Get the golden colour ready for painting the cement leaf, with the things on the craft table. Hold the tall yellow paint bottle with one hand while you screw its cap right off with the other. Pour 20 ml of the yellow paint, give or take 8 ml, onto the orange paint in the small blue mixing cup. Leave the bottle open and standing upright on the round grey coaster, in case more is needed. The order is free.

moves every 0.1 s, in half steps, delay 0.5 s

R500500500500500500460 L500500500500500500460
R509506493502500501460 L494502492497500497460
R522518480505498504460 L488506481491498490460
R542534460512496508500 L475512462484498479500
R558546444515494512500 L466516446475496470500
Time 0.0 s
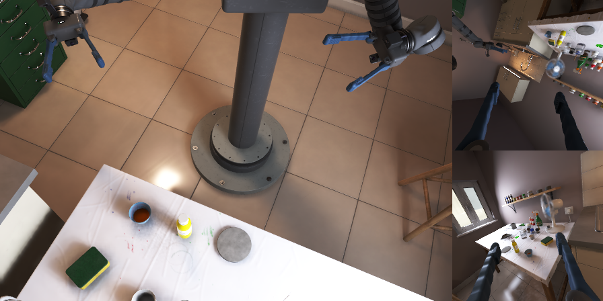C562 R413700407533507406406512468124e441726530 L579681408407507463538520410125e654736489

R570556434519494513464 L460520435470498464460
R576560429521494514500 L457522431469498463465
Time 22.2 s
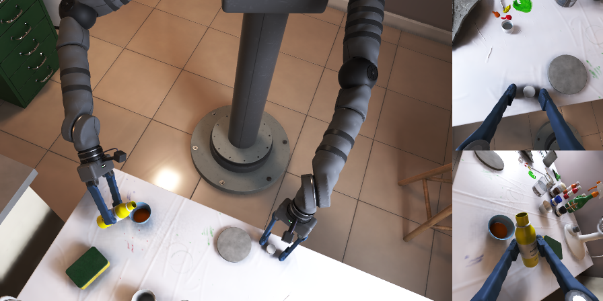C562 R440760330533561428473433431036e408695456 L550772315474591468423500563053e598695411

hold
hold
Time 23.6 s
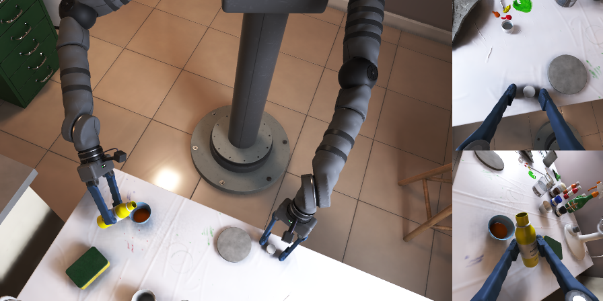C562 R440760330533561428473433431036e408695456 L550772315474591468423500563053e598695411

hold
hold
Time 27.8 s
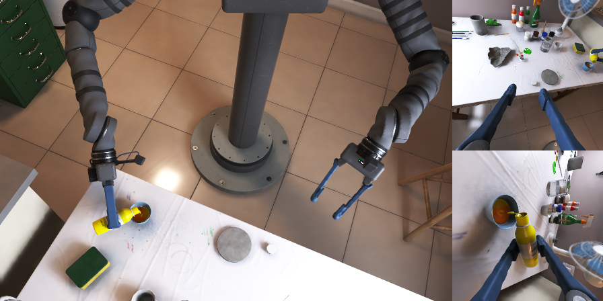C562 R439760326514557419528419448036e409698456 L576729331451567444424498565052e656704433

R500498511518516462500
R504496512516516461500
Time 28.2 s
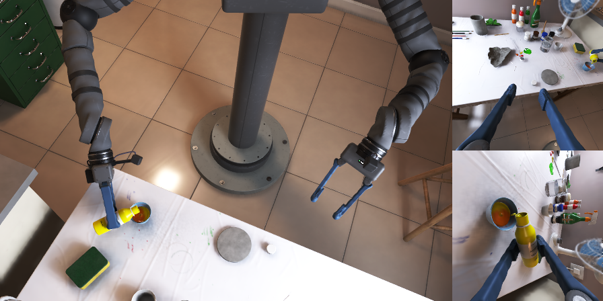C562 R439760327521560423514420442036e408695454 L576729331451567444424498565052e656704433

R581468493512508462500
R612460485512506460500
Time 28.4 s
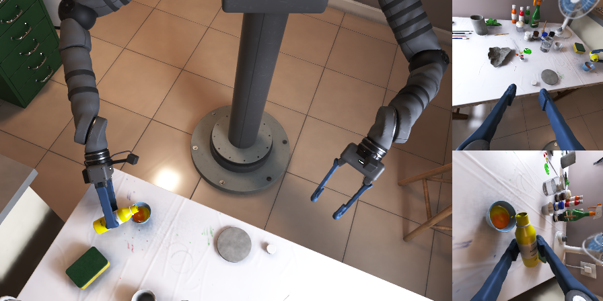C562 R438761327524562425502423437036e408694454 L576729331451567444424498565052e656704433

R619460481510504459500
R619464483510504459500
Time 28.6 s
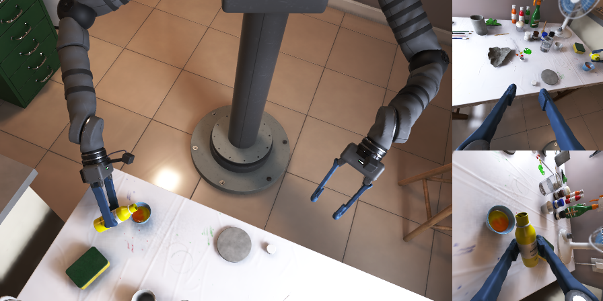C562 R439760329528562427489426433036e407694455 L576729331451567444424498565052e656704433

R619468483508504458500 L500500500
R619474483510506459500
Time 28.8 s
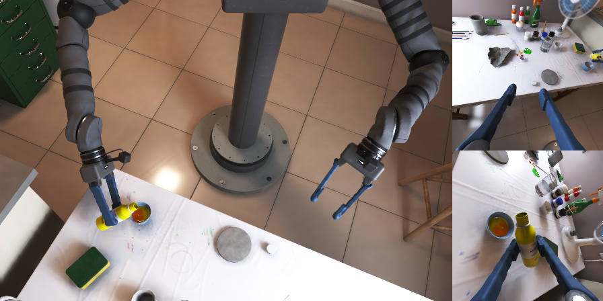C562 R443758329533561428478431431036e408694454 L576729331451567444424498565052e656704433

R617482482510506461500e546548472
R617488480510506461500e552552472
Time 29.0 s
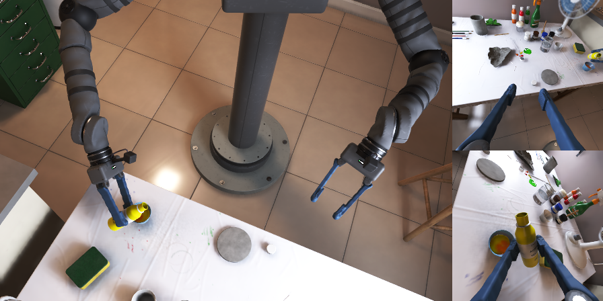C562 R453755327539559430468437429036e410696451 L576729331451567444424498565052e656704433

R617496482508506460500
R617502482508506458500
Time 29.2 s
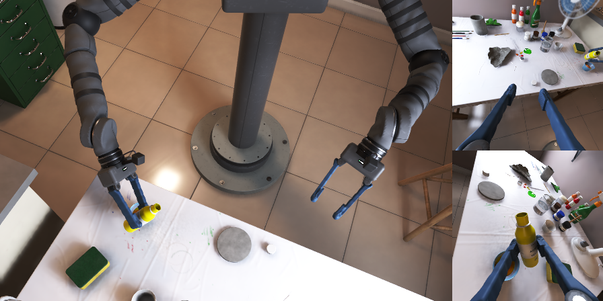C562 R464752325545556431459444428036e413699449 L576729331451567444424498565052e656704433

R617508482508506458500
R617514482510504459500
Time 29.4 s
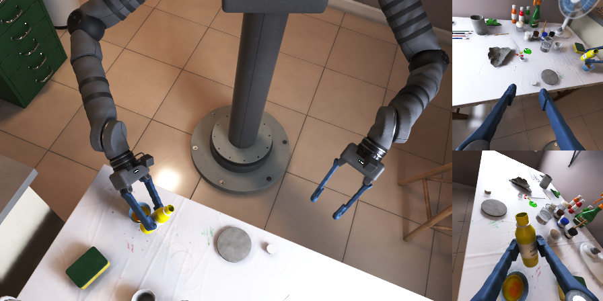C562 R475749324551552432451452427036e417702446 L576729331451567444424498565052e656704433

R614520483510504461500
R602520483508506465500
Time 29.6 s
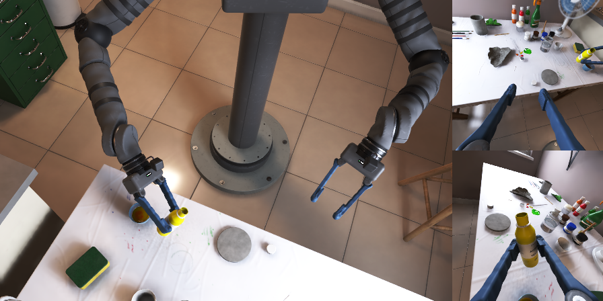C562 R486749322556548432445461427036e422707443 L576729331451567444424498565052e656704433

R588520487508506471500
R565516489506504477500
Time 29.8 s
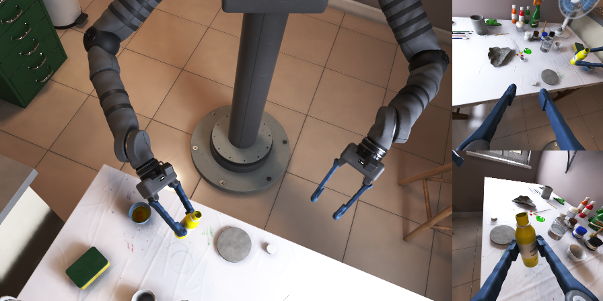C562 R496749320561542432439470427036e428713441 L576729331451567444424498565052e656704433

R547512493504502482500
R527508497
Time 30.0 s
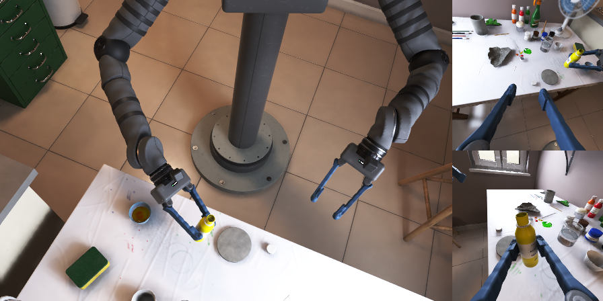C562 R507750318565536433435481427036e435718439 L576729331451567444424498565052e656704433

hold
R503500499
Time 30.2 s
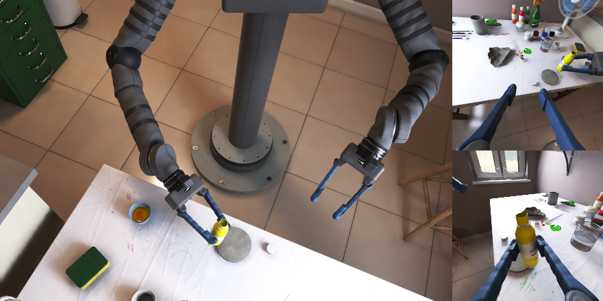C562 R516752317567531433432490427036e442722437 L576729331451567444424498565052e656704433

hold
hold
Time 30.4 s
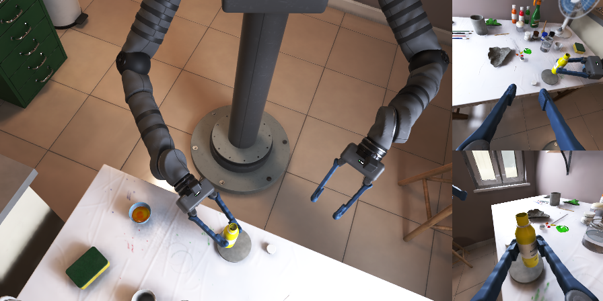C562 R522754316569527433431496428036e447725437 L576729331451567444424498565052e656704433

hold
hold
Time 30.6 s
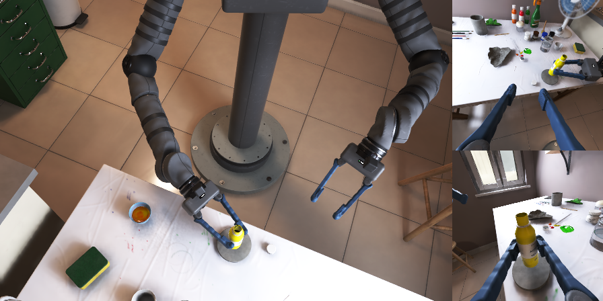C562 R524754316569525433431499428036e449726437 L576729331451567444424498565052e656704433

hold
hold
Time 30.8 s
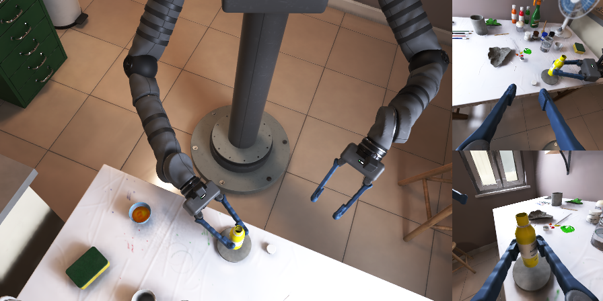C562 R524754316569525432430499428036e449726437 L576729331451567444424498565052e656704433

hold
hold
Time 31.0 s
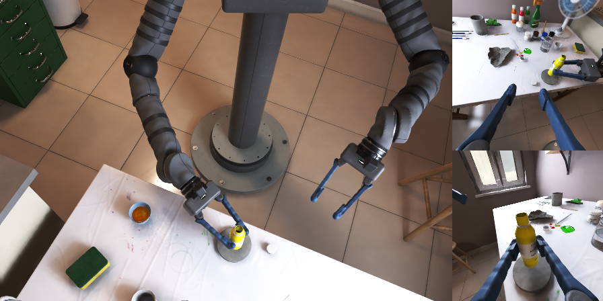C562 R524754316569525433431499428036e449726437 L576729331451567444424498565052e656704433

hold
hold
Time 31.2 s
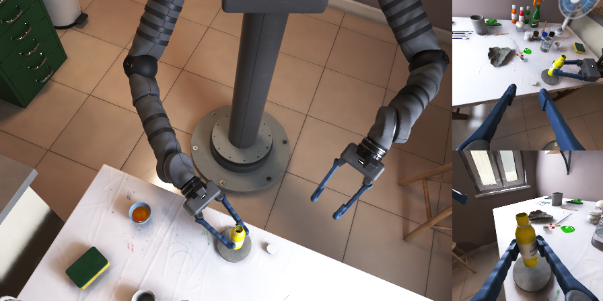C562 R524754316569525433431499428036e449726437 L576729331451567444424498565052e656704433

hold
hold
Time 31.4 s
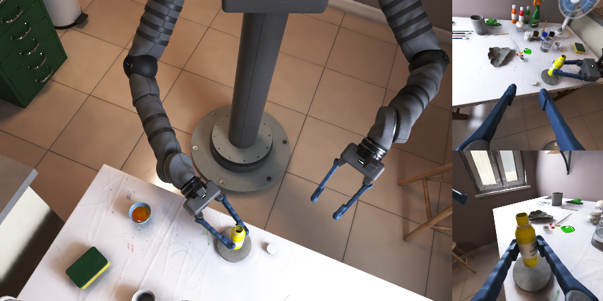C562 R524754316569525433431499428036e449726437 L576729331451567444424498565052e656704433

hold
hold
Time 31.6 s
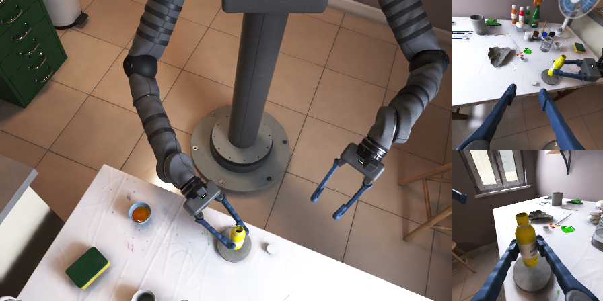C562 R524754316569525433431499428036e449726437 L576729331451567444424498565052e656704433

hold
hold
